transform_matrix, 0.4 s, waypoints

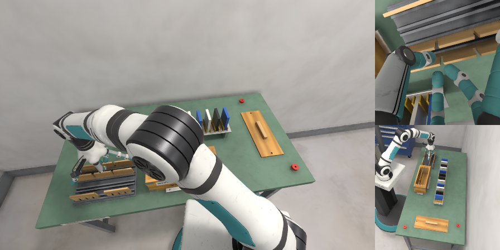R 279 586 166, -4 -2 -100, 82 57 -4, 20, tips 0 -18 146, 113 -36 129, 11 15 147, -10 15 147, -113 -36 129. Base. Camera 16 199 826, 61 7 -79, 12 -99 0
matrix: -0.570 0.820 -0.039 0.279 0.821 0.570 -0.019 0.586 0.007 -0.042 -0.999 0.166; gripper: 0.020; thumb: 0.000 -0.018 0.146; index: 0.113 -0.036 0.129; middle: 0.011 0.015 0.147; ring: -0.010 0.015 0.147; little: -0.113 -0.036 0.129
base: 0.000 0.000 0.000

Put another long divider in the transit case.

matrix: -0.276 0.961 0.003 0.274 0.961 0.276 -0.007 0.625 -0.007 0.001 -1.000 0.120; thumb: 0.000 -0.017 0.146; index: 0.113 -0.036 0.130; middle: 0.010 0.015 0.146; little: -0.112 -0.036 0.130
